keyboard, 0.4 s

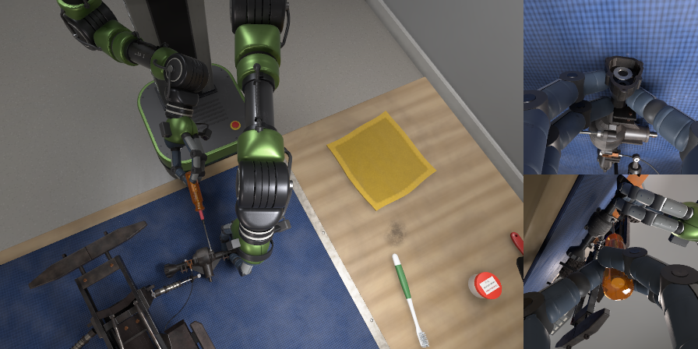R -109 674 246, 30 10 -95, 67 -73 13, 1, tips 0 -10 144, 12 -1 143, -12 17 145. L -19 694 104, -32 95 1, 31 12 -94, 9, tips 0 20 144, 12 -9 145, -12 -4 145. Camera 722, 6 93 36, 100 -6 0

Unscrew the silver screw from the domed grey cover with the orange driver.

R> d4 r2 w1 i15 e5 l49 x1 L> x9
